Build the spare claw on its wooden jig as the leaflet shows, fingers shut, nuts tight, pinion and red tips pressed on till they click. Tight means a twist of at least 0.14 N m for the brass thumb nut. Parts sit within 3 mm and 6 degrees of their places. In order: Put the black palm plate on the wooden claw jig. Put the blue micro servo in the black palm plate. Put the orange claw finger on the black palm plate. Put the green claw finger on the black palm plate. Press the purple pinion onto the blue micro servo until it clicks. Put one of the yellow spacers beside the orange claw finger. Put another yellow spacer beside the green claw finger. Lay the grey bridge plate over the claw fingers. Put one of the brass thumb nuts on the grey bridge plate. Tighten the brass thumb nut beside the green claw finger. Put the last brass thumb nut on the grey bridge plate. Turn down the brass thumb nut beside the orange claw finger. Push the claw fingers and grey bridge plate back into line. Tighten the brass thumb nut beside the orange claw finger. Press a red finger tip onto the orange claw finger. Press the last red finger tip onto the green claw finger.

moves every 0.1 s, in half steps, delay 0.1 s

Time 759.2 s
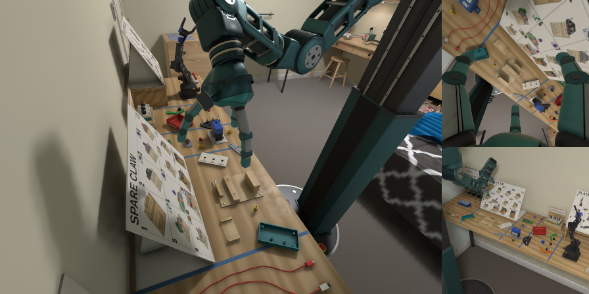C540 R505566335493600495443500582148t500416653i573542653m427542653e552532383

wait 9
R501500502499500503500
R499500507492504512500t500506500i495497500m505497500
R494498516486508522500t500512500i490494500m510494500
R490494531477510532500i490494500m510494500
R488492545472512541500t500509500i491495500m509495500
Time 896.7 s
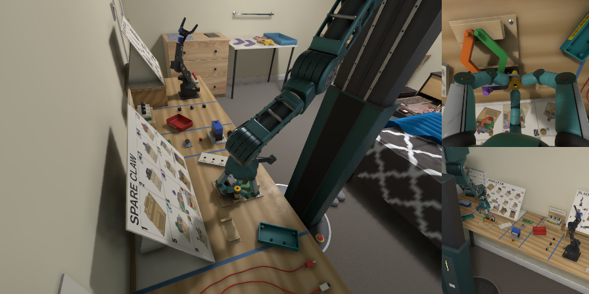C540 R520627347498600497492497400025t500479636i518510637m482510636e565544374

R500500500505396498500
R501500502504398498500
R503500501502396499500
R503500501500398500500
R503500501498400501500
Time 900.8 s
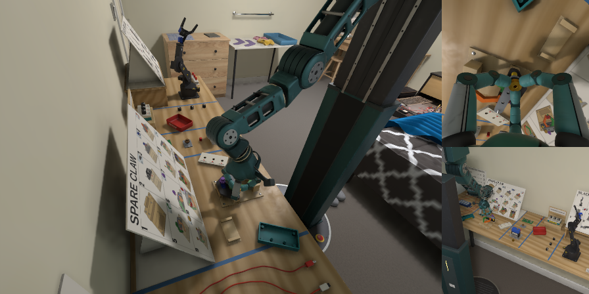C540 R520628347496600498400496496017t500483635i514508636m485508636e555542381

R500500500501604493500
R501500502502602495500
R501500502501604497500m505496496
R500500500500604500500
R502500499500602500500
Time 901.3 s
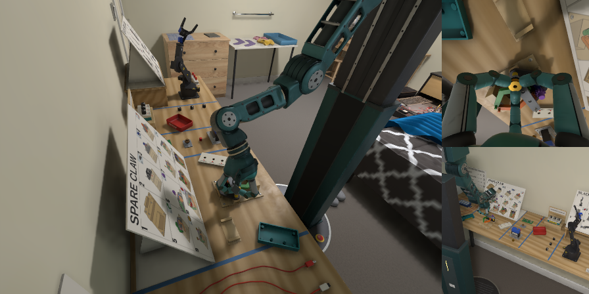C540 R520628347500600501434499575017t500483636i514508636m485508636e564549390

R503500501500600500500m505496496
R503500501498594501500m505496496
R500500500499586503500m505496496
R500500500501578502500m505496496
R502500499501572502500m505495496
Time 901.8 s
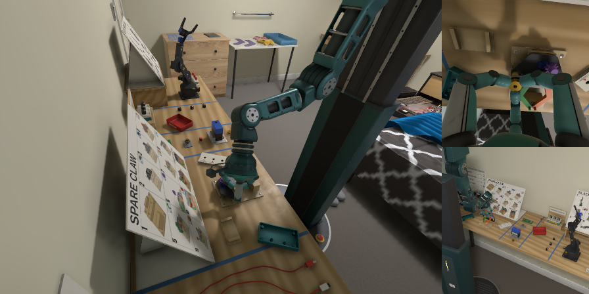C540 R520628347500600500525500597017t500483636i514508636m486508635e581557397

R502500499500566500500i495496496m505495496
R500500500500558500500i495496496m505495496
R500500500500536500500i495496496m505495496
Ri495496497m505495497
Ri495496497m505495497
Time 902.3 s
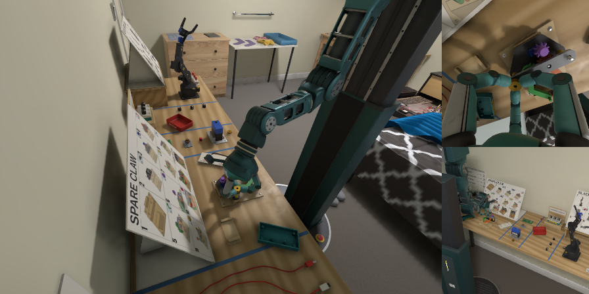C540 R520628347500600500566500575017t500483636i514508636m486508635e584558398

Ri495496497m505495497
Rt500503498i496497497m504496497
Rt500501499i499499499m501499499
R502498499t500499500i501500500m499500500
Rt500499500m499501500
